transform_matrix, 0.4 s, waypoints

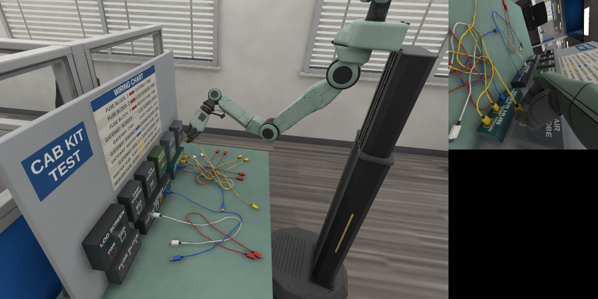R 729 105 177, 55 16 -82, -27 96 0, 1, tips 22 42 149, 21 71 151, 8 54 75, -13 52 67. Base. Camera 145 1074 816, 31 -79 -53, -92 -39 4
matrix: -0.789 -0.274 0.550 0.729 -0.226 0.962 0.156 0.105 -0.571 -0.001 -0.821 0.177; gripper: 0.001; thumb: 0.022 0.042 0.149; index: 0.021 0.071 0.151; middle: 0.008 0.054 0.075; ring: -0.013 0.052 0.067
base: 0.000 0.000 0.000

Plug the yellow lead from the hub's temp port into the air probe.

matrix: -0.777 -0.308 0.549 0.743 -0.250 0.951 0.179 0.109 -0.578 0.002 -0.816 0.179; gripper: 0.000; thumb: 0.023 0.061 0.142; index: 0.025 0.052 0.144; middle: 0.008 0.054 0.074; ring: -0.014 0.052 0.066
